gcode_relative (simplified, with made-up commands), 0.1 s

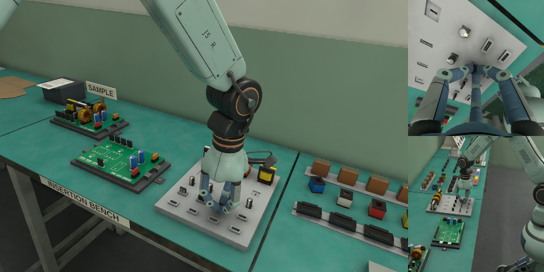R 401 -196 21, -1 0 -100, -100 0 1, 6, tips 0 -14 147, 8 5 147, -7 4 147. Base. Camera -18 -348 432, 79 38 -48, 47 -88 6

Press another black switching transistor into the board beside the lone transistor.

G91 G1 X0.0 Y0.0 Z0.0 A0.0 B0.0 C0.0 S0.0
M100 (thumb) 0.0 3.1 -2.0
M100 (index) -3.5 -2.5 -2.5
M100 (middle) 3.8 -2.2 -2.2
